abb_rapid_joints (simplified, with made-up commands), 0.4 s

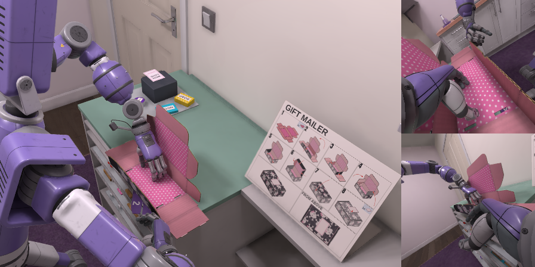R joints 88 74 -123 105 14 48 83, 263 -159 831, -41 80 -45, 78 56 28, 48, tips 15 15 125, 21 78 125, 4 78 125, -12 79 122. L joints 127 31 -140 105 -42 15 118, 421 52 817, -4 0 -100, -5 100 0, 64, tips 15 -10 124, 21 -91 126, 4 -87 124, -13 -92 121. Torso joints 423. Base. Camera -14 -875 1817, 45 63 -64, 82 -57 1
T_ROB_R: MoveAbsJ [87.8,74.1,-123.4,105.1,14.1,48.1,82.5], v10, fine, tool0;
T_ROB_R: g_MoveTo 47.9;
T_ROB_R: Set_thumb [14.7,15.4,124.7];
T_ROB_R: Set_index [20.9,78.0,125.5];
T_ROB_R: Set_middle [4.1,78.5,125.2];
T_ROB_R: Set_ring [-12.4,79.1,121.8];
T_ROB_L: MoveAbsJ [127.3,31.2,-139.8,104.8,-41.6,15.3,118.5], v10, fine, tool0;
T_ROB_L: g_MoveTo 64.1;
T_ROB_L: Set_thumb [15.2,-10.0,124.5];
T_ROB_L: Set_index [21.5,-90.8,125.6];
T_ROB_L: Set_middle [4.5,-87.4,123.9];
T_ROB_L: Set_ring [-12.5,-92.3,121.2];
Set_torso [422.8];
Set_base [0.0,0.0,0.0];

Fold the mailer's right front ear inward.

T_ROB_R: MoveAbsJ [89.5,71.2,-122.0,101.0,14.2,49.4,86.3], v80, fine, tool0;
T_ROB_R: g_MoveTo 53.6;
T_ROB_R: Set_thumb [14.7,12.9,124.8];
T_ROB_R: Set_index [20.9,80.5,125.5];
T_ROB_R: Set_middle [4.1,81.0,125.2];
T_ROB_R: Set_ring [-12.4,81.6,121.8];
T_ROB_L: MoveAbsJ [124.6,32.0,-138.8,103.3,-41.8,15.7,116.9], v30, fine, tool0;
T_ROB_L: g_MoveTo 73.1;
T_ROB_L: Set_thumb [14.6,-3.2,124.8];
T_ROB_L: Set_index [21.3,-90.5,125.6];
T_ROB_L: Set_middle [3.8,-91.1,125.3];
T_ROB_L: Set_ring [-12.6,-92.5,121.2];
